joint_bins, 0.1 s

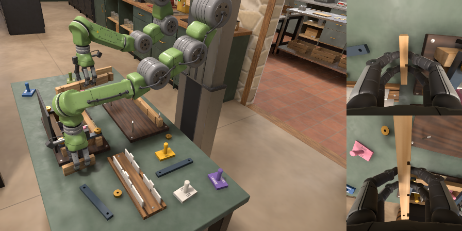R joints -4 -24 76 63 117 151 18, 464 -174 152, 1 -1 -100, -24 97 -1, 18, tips 18 -17 146, 18 17 146, -18 17 146, -18 -17 146. L joints 1 28 29 31 146 106 -122, 627 208 31, 0 0 -100, 5 -100 0, 10, tips 18 12 146, 18 -14 146, -18 -13 146, -18 13 146. Torso joints 813. Base. Camera 756 907 697, -51 -66 -55, -82 56 9

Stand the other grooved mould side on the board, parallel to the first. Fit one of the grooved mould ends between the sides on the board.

114 115 136 132 133 123 109 5 128 128 128 128 128 128 128 128 128 128 128 128 128 128 126 130 127 129 127 0 128 128 128 128 128 128 128 128 128 128 128 128 128 128 128 128
